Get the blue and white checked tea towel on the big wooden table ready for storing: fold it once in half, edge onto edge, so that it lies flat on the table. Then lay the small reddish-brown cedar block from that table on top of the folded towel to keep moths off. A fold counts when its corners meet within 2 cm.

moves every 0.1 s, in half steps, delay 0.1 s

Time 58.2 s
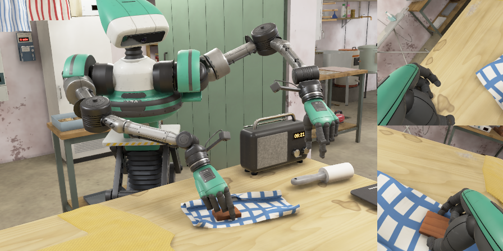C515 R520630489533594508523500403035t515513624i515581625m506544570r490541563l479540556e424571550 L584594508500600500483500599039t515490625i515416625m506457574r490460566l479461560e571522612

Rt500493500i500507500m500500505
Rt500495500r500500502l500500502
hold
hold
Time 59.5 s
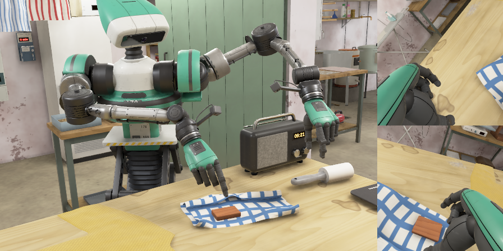C515 R511607494533594508524499403055t515499624i515595626m506544574r490541566l479539559e406561542 L584594508500600500483500599039t515490625i515416625m506457574r490460566l479461560e571522612

R418442540e403456488
R421446540e413456495
R437458534503500500500e431472500
R454468527
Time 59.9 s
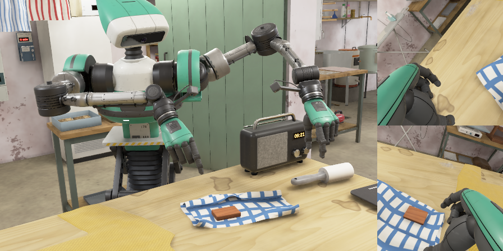C515 R496595502533594507524499403055t515499624i515595626m506544574r490541566l479539559e388554540 L584594508500600500483500599039t515490625i515416625m506457574r490460566l479461560e571522612

R476484513
R490494503
hold
hold
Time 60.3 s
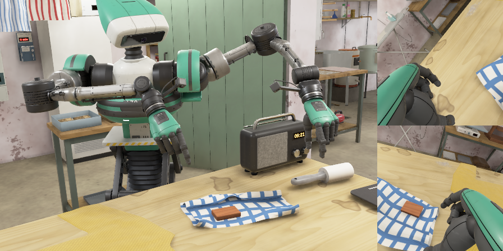C515 R491592504534594508524500403055t515499624i515595626m506544574r490541566l479539559e385553541 L584594508500600500483500599039t515490625i515416625m506457574r490460566l479461560e571522612

hold
hold
hold
hold
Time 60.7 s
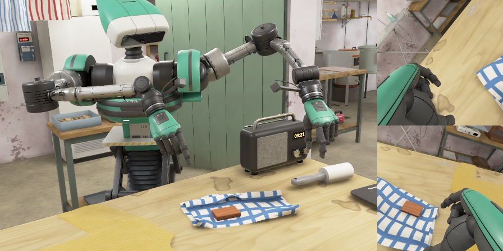C515 R491592504534594508524500403055t515499624i515595626m506544574r490541566l479539559e385553541 L584594508500600500483500599039t515490625i515416625m506457574r490460566l479461560e571522612

hold
hold
hold
hold
